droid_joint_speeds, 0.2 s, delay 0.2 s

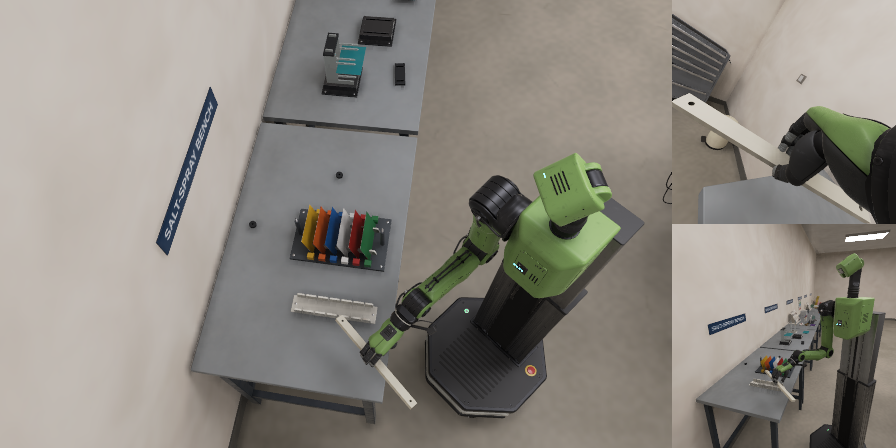R joints -10 1 115 -43 1, 498 -162 203, 42 0 -91, 91 -1 42, 21, tips 15 29 125, 20 64 125, 4 65 125, -13 64 121. Torso joints 938. Base. Camera 751 134 1881, -25 -38 -89, -74 67 -8

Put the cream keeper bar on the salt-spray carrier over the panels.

[0.01, 0.00, -0.01, 0.00, 0.00, 0.94, 0.000, 0.000, 0.000, 0.000, 0.000, 0.000, 0.000, 0.000, 0.000, 0.000, 0.000, 0.000, 0.000, 0.059, -0.002, -0.40]
